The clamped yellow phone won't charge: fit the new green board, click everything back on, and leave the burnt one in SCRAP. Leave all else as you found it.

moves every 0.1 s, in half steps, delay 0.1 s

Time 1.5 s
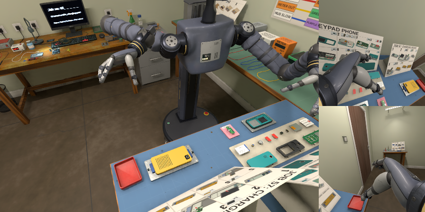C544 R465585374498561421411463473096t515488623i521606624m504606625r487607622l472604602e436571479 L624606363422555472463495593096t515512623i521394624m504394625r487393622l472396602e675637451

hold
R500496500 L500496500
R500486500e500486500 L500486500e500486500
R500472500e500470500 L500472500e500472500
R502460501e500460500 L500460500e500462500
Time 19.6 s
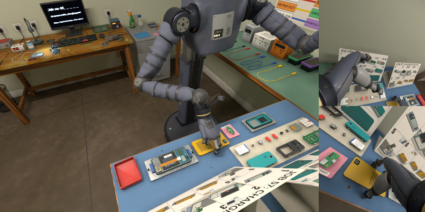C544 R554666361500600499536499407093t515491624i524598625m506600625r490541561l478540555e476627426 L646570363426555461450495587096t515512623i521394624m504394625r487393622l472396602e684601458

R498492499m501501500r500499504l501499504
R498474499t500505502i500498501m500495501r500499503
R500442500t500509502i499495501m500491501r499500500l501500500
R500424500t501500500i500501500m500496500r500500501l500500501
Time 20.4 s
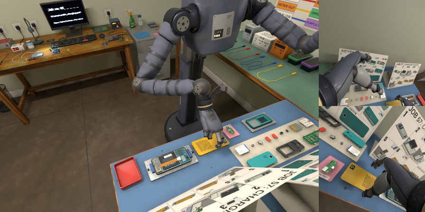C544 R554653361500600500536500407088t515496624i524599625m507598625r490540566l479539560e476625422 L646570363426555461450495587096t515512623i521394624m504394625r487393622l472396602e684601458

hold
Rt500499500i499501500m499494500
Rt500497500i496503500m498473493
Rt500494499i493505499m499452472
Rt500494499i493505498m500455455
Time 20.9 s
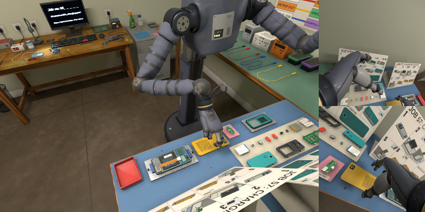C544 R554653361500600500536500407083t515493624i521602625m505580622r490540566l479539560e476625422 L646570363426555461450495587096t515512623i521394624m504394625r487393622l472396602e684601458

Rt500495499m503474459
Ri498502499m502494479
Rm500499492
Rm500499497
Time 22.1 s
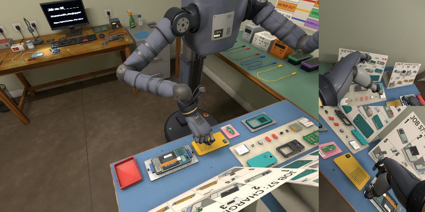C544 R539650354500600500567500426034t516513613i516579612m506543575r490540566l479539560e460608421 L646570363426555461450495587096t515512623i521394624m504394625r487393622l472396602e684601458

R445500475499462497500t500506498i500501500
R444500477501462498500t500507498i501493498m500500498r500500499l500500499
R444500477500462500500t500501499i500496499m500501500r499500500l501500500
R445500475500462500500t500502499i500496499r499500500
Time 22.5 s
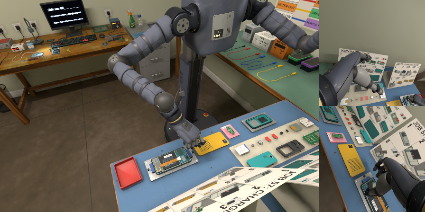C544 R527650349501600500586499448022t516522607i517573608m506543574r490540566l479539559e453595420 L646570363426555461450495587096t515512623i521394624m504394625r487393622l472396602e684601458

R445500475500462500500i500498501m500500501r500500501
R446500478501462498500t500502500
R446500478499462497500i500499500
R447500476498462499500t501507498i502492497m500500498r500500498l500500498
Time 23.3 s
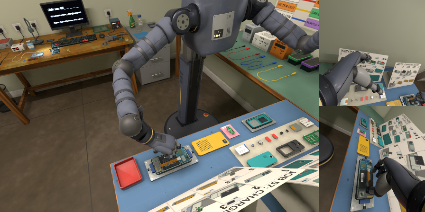C544 R503651339504600500600496503016t517525606i517568608m506543574r490540565l479539560e459597411 L646570363426555461450495587096t515512623i521394624m504394625r487393622l472396602e684601458

R450520478499464502500
R465530484500470500500
R482534492500476500500
R492524498501486503500
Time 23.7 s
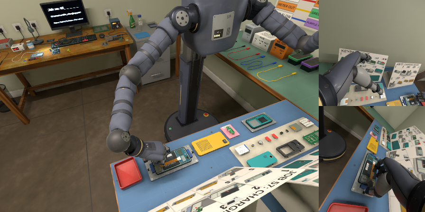C544 R494656335504600501596495528018t517524606i517570607m506543574r490540566l478539560e468599402 L646570363426556461450495587096t515512623i521394624m504394625r487393622l472396602e684601458

hold
hold
R500498500
R500502500
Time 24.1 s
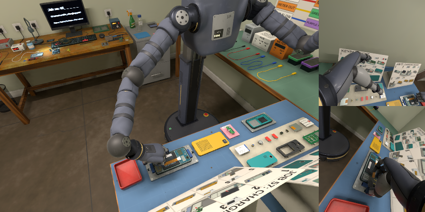C544 R493658335503600501595497532018t517524606i517570607m506543574r490540566l478539560e471600399 L646570363426555461450495587096t515512623i521394624m504394625r487393622l472396602e684601458

R501514498
R503526499
R503528499
R500524500
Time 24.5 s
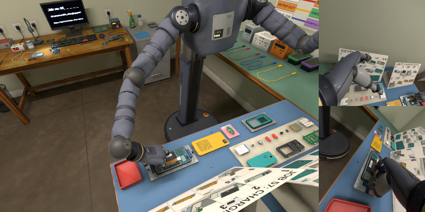C544 R493661335503600501595497531018t517524606i517570607m506543574r490540566l478539560e473601399 L646570363426555461450495587096t515512623i521394624m504394625r487393622l472396602e684601458

R500514500498498499500
hold
R500500500500500500500
hold
Rt500504500i500496500
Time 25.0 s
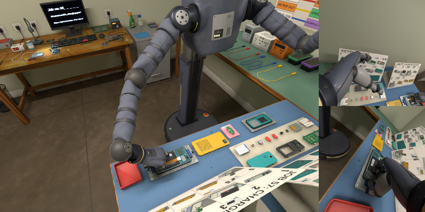C544 R493664334503600501595496532018t517524606i517570607m506543574r490540566l478539560e474602398 L646570363426555461450495587096t515512623i521394624m504394625r487393622l472396602e684601458

Rt501505500
Ri501495500
Ri500495500
hold
Rt500501500i501495500
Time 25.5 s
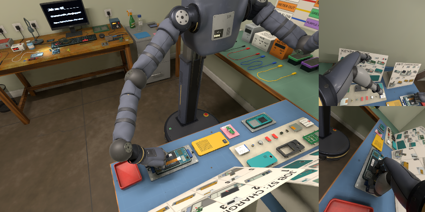C544 R493664334503600501595496532010t518529606i518564607m506543574r490540566l478539560e474602398 L646570363426555461450495587096t515512623i521394624m504394625r487393622l472396602e684601458

Rt500502500i501495500
Rt500501500i500499500
Rt500501499i500498499m500500499r500500499
Rt500502498i500497498m500500497r500500497l501500498
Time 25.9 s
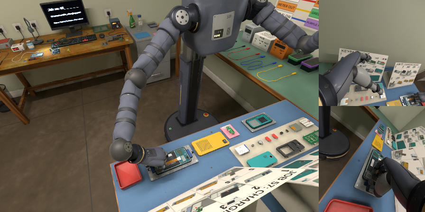C544 R493664334503600501595496532009t518530607i518562608m506543574r490540566l478539560e474602398 L646570363426555461450495587096t515512623i521394624m504394625r487393622l472396602e684601458

Rl501500497
Rt500503499i501495498m500500497r500500497
Rm500500497r500500497l500500497
Rm500500497r500501498
Rm500500497r500501498l500501498
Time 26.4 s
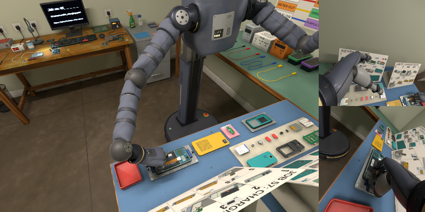C544 R493664334503600501595496532008t518531606i518562608m506543570r490540562l479539557e474602398 L646570363426555461450495587096t515512623i521394624m504394625r487393622l472396602e684601458

hold
R500498500
R500494500
R500490500
R500484500
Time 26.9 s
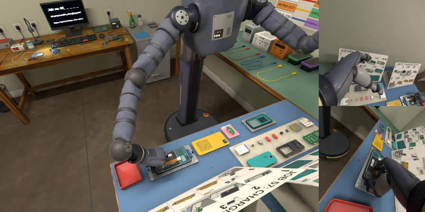C544 R493664334503600501595497532007t518531606i518562608m506543567r490541560l479540555e474602398 L646570363426555461450495587096t515512623i521394624m504394625r487393622l472396602e684601458

R499482502
R499482502
R500482500
R502482501
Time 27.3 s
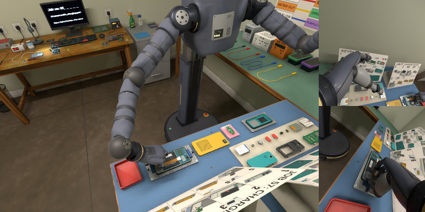C544 R493660335503600501595497532007t518531606i518562608m506543567r490541560l479540555e472601399 L646570363426555461450495587096t515512623i521394624m504394625r487393622l472396602e684601458

hold
R500496500
hold
hold
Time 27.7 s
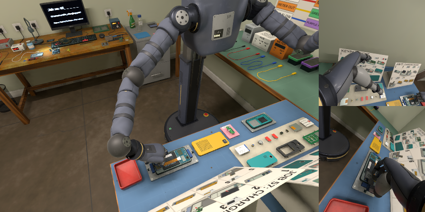C544 R493658335503600501595497532007t518531606i518562608m506543567r490541560l479540555e472600399 L646570363426555461450495587096t515512623i521394624m504394625r487393622l472396602e684601458

R523494511
R550488522
R570490534
R585494541e482510527
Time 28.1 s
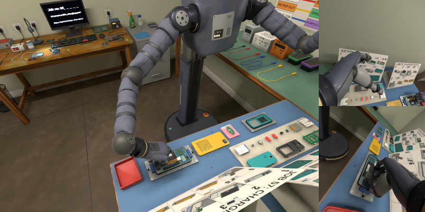C544 R498657337503600501595497532007t518531606i518562608m506543567r490541560l479540555e470601402 L646570363426555461450495587096t515512623i521394624m504394625r487393622l472396602e684601458

R593498543e488510521
R593500543
R593500543
R594500541
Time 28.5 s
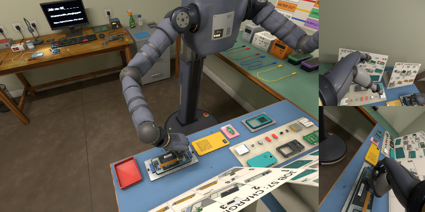C544 R518656345503600501595497532007t518531606i518562608m506543567r490541560l479540555e467604406 L646570363426555461450495587096t515512623i521394624m504394625r487393622l472396602e684601458

R593500543
R593500543
R593500543
R594500541
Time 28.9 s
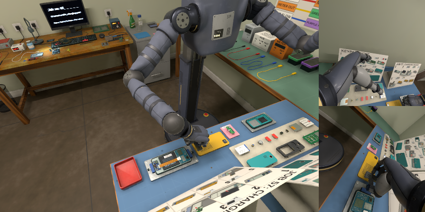C544 R538656355503600501595497532007t518531606i518562608m506543567r490541560l479540555e471609407 L646570363426555461450495587096t515512623i521394624m504394625r487393622l472396602e684601458

R591504542
R590512541
R577526535
R558540527
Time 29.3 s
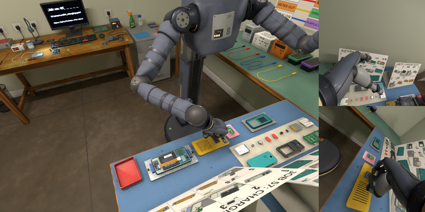C544 R558657363503600501595497532007t518531606i518562608m506543567r490541560l479540555e479615406 L646570363426555461450495587096t515512623i521394624m504394625r487393622l472396602e684601458

R530546515
R509540505
R500522500
hold
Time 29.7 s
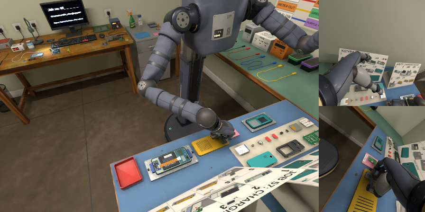C544 R567666367503600501595497532007t518531606i518562608m506543567r490541560l479540555e484620407 L646570363426555461450495587096t515512623i521394624m504394625r487393622l472396602e684601458

hold
hold
Ri500496498
Rt500501500i500499500
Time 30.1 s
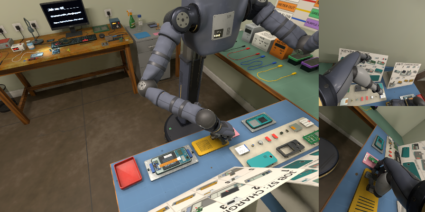C544 R567667367503600501595497532007t518531606i518562608m506543567r490541560l479540555e484620407 L646570363426555461450495587096t515512623i521394624m504394625r487393622l472396602e684601458

Rt500499500i500501500
Rt500497501i500502500
Rt500496501i500504500
Rt500495500i500505500
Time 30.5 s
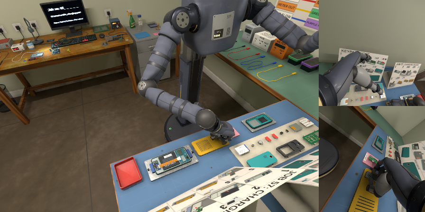C544 R567667367503600501595497532009t518529606i518563608m506543567r490541560l479540555e484620407 L646570363426555461450495587096t515512623i521394624m504394625r487393622l472396602e684601458

Rt499496500i499506500m500500503r500500502l500500502
Ri499504500m500500505r500499503
Rm500500505l500500503
Rm500500504r500499503
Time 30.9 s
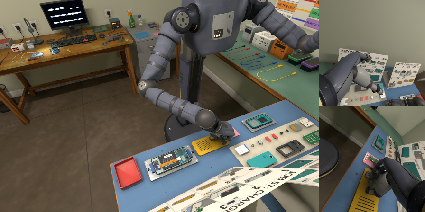C544 R567667367503600501595497532017t517525607i517570608m506543571r490540562l478540556e484620407 L646570363426555461450495587096t515512623i521394624m504394625r487393622l472396602e684601458

Rl500500502
R500492500r500500502
R500482500
R500472500l500499501
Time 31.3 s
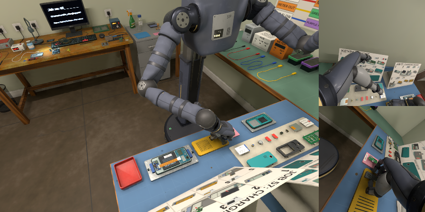C544 R567666367503600501595497532017t517525607i517570608m506543574r490540565l478540559e484620407 L646570363426555461450495587096t515512623i521394624m504394625r487393622l472396602e684601458

R499468502l501499501
R499478502r500500501
R500492500
hold
